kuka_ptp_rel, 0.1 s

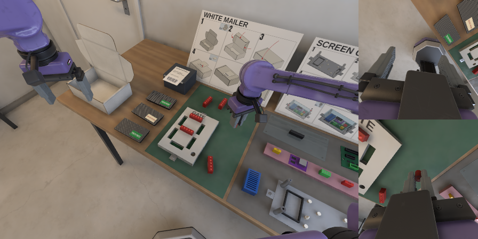R joints 113 60 63 110 -53 -95 61, 477 -261 894, 0 0 -100, 26 -97 0, 15. L joints 154 29 25 94 -11 -89 51, 515 253 1048, 0 0 -100, 0 -100 0, 94. Torso joints 688. Base. Camera 125 -10 1397, 61 -8 -79, -12 -99 0

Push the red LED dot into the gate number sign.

R: PTP_REL {A1 0.76, A2 -2.23, A3 -0.56, A4 1.64, A5 -0.01, A6 1.40, A7 4.90}
R: GRIP(0.0)
